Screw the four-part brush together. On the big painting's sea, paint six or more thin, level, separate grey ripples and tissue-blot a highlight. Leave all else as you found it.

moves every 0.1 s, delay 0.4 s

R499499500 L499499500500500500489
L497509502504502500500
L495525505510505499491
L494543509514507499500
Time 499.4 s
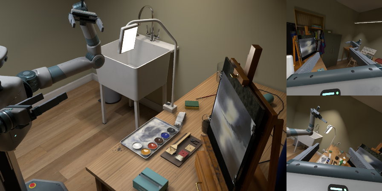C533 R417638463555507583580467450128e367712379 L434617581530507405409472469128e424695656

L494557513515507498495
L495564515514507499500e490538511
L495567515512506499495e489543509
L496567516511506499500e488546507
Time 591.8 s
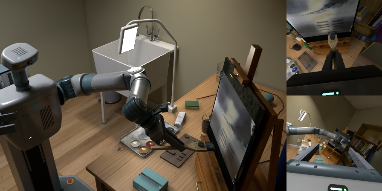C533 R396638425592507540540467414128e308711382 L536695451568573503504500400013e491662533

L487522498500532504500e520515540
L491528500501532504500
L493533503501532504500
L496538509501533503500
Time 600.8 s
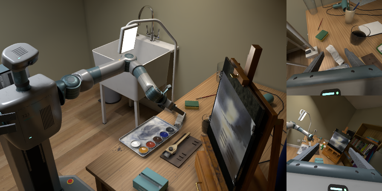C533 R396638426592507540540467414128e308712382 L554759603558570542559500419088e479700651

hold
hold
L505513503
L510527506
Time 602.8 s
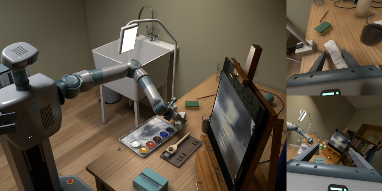C533 R396638426592507540540467414128e308711383 L561782609554568549567500426053e484706644

L499498501499500499487
hold
L499499500
L499499500500500500500
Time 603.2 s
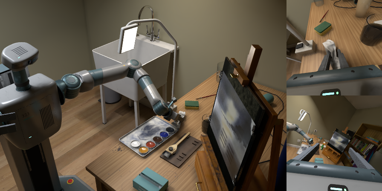C533 R396638426592507540540467414128e308711383 L561782609554568549567500426013e484706644

hold
hold
L498483496
L497466489500501500500
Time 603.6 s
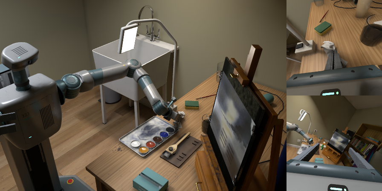C533 R396638426592507540540467414128e308712383 L561782609554568549567500426002e483706645

L495448477500508500500
L493440465500515500500
L491437454501521499500
L490438446501525499500
L490440442501525499500
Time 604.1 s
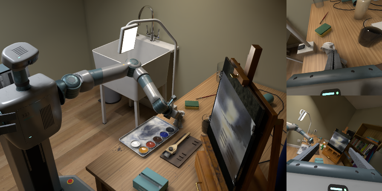C533 R396638426591507540540467414128e308712383 L561776607555568548566500425002e483705645

L490442439500524499500
L490445436500522499500e515495484
L490447434500521498500e519494477
L490449432501520498500e523494470
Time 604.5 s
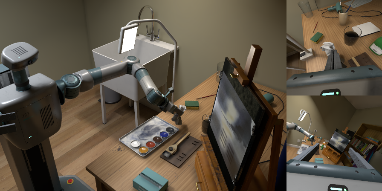C533 R396638426592507540540467414128e308712383 L558755592565568534547500412002e482701647

L490451431501519498500e525495465
Re501500500 L491453430500518498500e526493460
L492454429500517497500e526492455
L494456428500516497500e526490452
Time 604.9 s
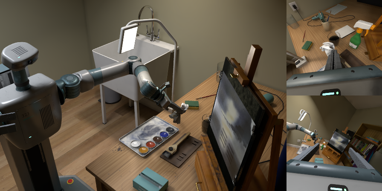C533 R396638426592507540540467414128e308711383 L555737570572567517523500403002e485699643

L495457427500516496500e524488451
L497459426499516496500e522488449
L498461424499516496500
L501463423499515495500
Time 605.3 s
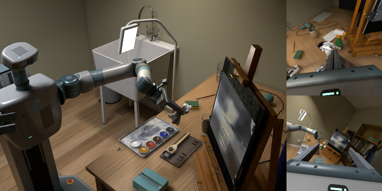C533 R396638426592507540540467414128e308711383 L552722547576565502502500400002e493697630

L504466423499515495500
L509469422498515493500
L515472424497514492500e509492451
L525479434497512491500
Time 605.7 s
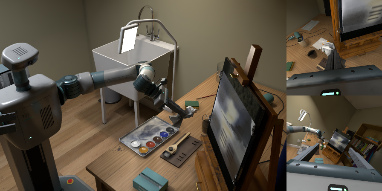C533 R396638426592507540540467414128e308711382 L551709522577562488484500401002e501693613

L532485449497510491500
L526492470
L515496487498504496500
hold
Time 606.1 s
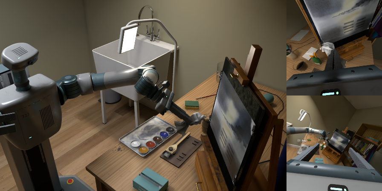C533 R396638426592507540540467414128e308711382 L554699496579556474469500405002e506690595

hold
hold
hold
hold
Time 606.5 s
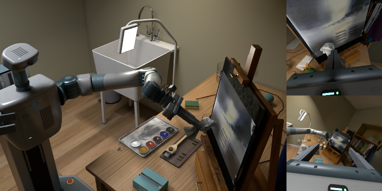C533 R396638426592507540540467414128e308711382 L562696485580551468462501407002e506690587

hold
L500500502
hold
hold
hold
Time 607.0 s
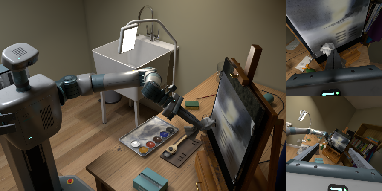C533 R396638426592507540540467414128e308711382 L562696485580550467462501408002e506690588

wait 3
L502499502
L504499502
L506499502
L506500501
L506500501
L506500502
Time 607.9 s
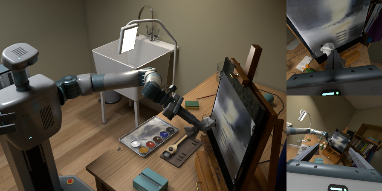C533 R396638426592507540540467414128e308711382 L562696485580550467462501408002e506690588

L506499502
L507499502
L507499501
L507499501
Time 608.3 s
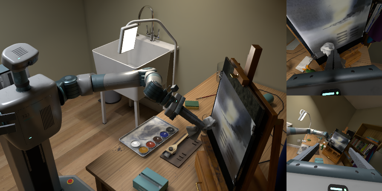C533 R396638426592507540540467414128e308711382 L564697485580550467462500408002e506691588

L506499501
L506499502
L506500502
L506500502
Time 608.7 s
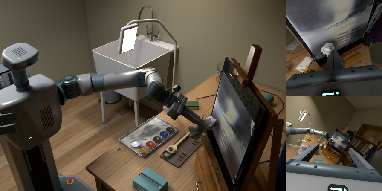C533 R396638426592507540540467414128e308711382 L567697486580550467462501408002e506691588

L507499501
L507499501
L506499501
L506499502
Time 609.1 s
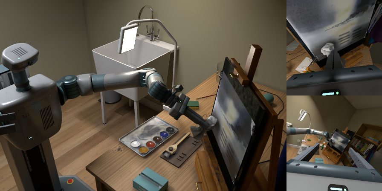C533 R396638426592507540540467414128e308711382 L569697486580550467462500408002e507691588

L506499502
L506499502
L506500501
L506500501
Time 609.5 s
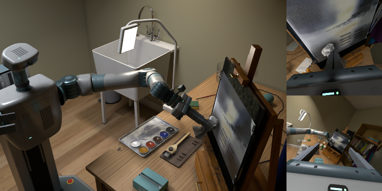C533 R396638426592507540540467414128e308711382 L572697486580550467462501408002e507691588

L507500501
L507499502
L506499501499500500500
L506499501
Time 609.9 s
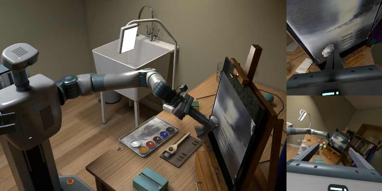C533 R396638426592507540540467414128e308711382 L574697486580550467462500408002e507691588

L499499501500500500500
hold
hold
hold
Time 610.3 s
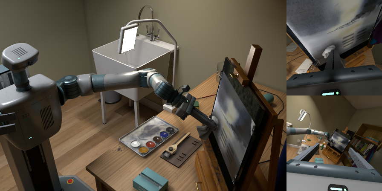C533 R396638426592507540540467414128e308711382 L576697486580550467462500408002e507692587

hold
hold
L495498501
L489498501
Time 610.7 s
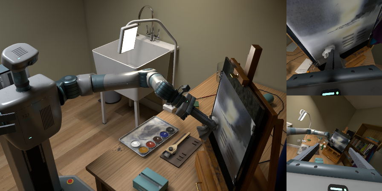C533 R396638426592507540540467414128e308711382 L576697486580550467462500408002e507692587

L479497501
L470497501
L464499504
L460503508
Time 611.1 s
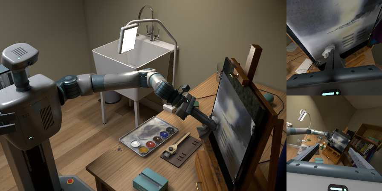C533 R396638426592507540540467414128e308711382 L576697486580550467462500408002e507692587

L460509513
L463513516
L475511513
L487507508
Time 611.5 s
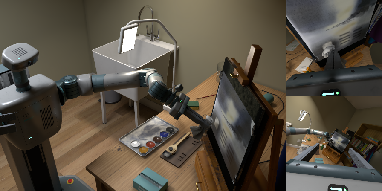C533 R396638426591507540540467414128e308711382 L568697486580550467462500408002e506692589

hold
hold
hold
hold
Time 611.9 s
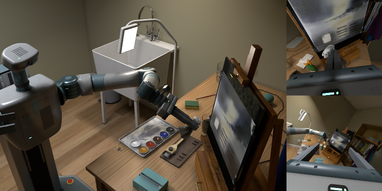C533 R396638426591507540540467415128e308711382 L556700491580550467462500408002e506694594

hold
hold
L499498500
hold
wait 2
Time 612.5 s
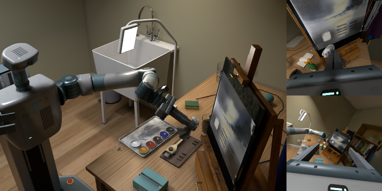C533 R396638426592507540540467414128e308711382 L555701491580550467462500408002e506694594

L487509518501492505500e500497499
L476520535503485511500e500497499
L471530554504480513500e499501509
L474536565503480512500e496507521
L481539572502481510500e493511533
L487541575501482508500e490514541
L492540575501483506500e488513547
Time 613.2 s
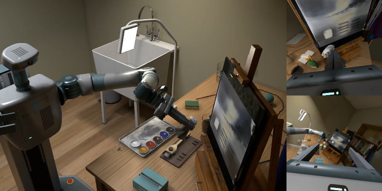C533 R396638426592507540540467414128e308711382 L552703495580554473468499405002e506693594

L495539575501484505500e484510550
L498538575501484504500
L501537575500484504500
L504537575500484503500
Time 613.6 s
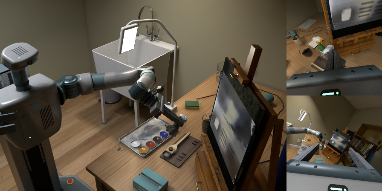C533 R396638426591507540540467414128e308712383 L545716517576564491489499401002e504696604

L507537574500484503500
L509537573500484502500
L511537573500483501500
L513537572500482500500
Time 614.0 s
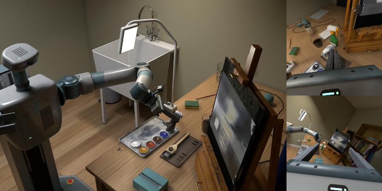C533 R396638426591507540540467415128e308712382 L544729542574568505507499400002e498699622

L515538571500482500500
L517539570500481500500
L518541568500480499500
L519543565501480499500
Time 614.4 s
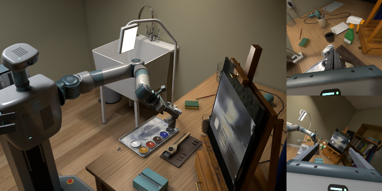C533 R396638426591507540540467415128e308712382 L548742566570569518526500403002e489701638

L518545560501481498500
L516544549501487499500
L513542537
L509536524
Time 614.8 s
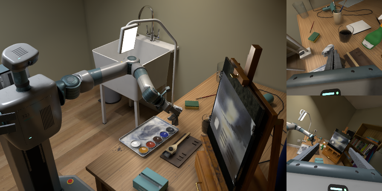C533 R396638426591507540540467415128e308712382 L554755589564570533546500411002e482701647

L505531514
L502525506
L500519502
L499512500
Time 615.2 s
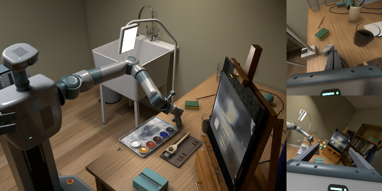C533 R396638426591507540540467414128e308712382 L560770607558568544561500421002e480703649

L499505500500500500540
L499501500500500500540
L499499500500500499528
hold
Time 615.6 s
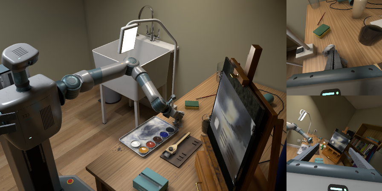C533 R396638426592507540540467414128e308712382 L562780611558568544561500421002e480704649

hold
L499498500500500500500
hold
hold
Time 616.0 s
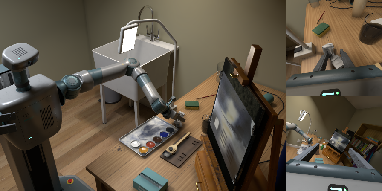C533 R396638426591507540540467414128e308712382 L562782611558568544561500421049e481705648

hold
hold
hold
hold
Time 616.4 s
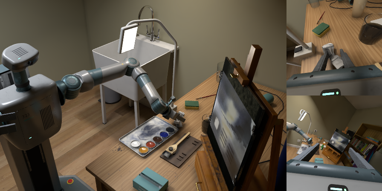C533 R396638426592507540540467414128e308712382 L562782610558568544561500421049e481705648

L500499499
hold
hold
hold
hold
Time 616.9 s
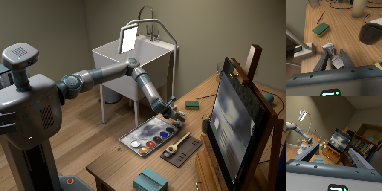C533 R396638426592507540540467414128e308712382 L562781610558568544561500421049e481705648

L497488499
L496477498
L494468497
L493465495500500500506
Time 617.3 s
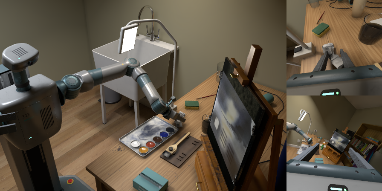C533 R396638426592507540540467414128e308712382 L562782610558568544561500421049e481705648

L488462493
L484458488500500500513
L478456484
L474454480500500500507
